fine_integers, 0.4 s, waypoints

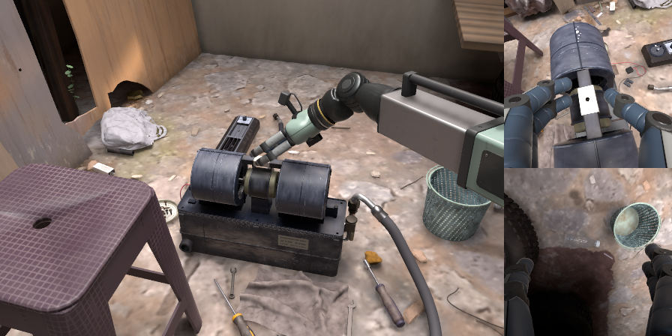R 655 107 410, 0 0 -100, 0 100 0, 126, tips 0 -75 146, 12 74 147, -12 74 147. L 465 738 293, -2 73 -68, 96 -18 -21, 37, tips 0 28 145, 12 -26 147, -12 -27 147. Camera -313 536 857, 77 23 -60, 27 -96 -1
65453,10670,40980,1,-31413,26,12610,0,-7488,14559,1152,7361,14675,-1151,7361,14675,46530,73832,29276,-19166,-14540,-6134,3724,0,2782,14527,1152,-2646,14656,-1151,-2658,14660

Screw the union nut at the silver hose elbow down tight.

65445,10622,41041,1,-31415,11,12610,0,-7487,14559,1151,7360,14675,-1152,7360,14675,47401,69533,34121,-23440,-12378,-3514,2265,0,2061,14326,1152,-2146,14556,-1152,-2039,14510
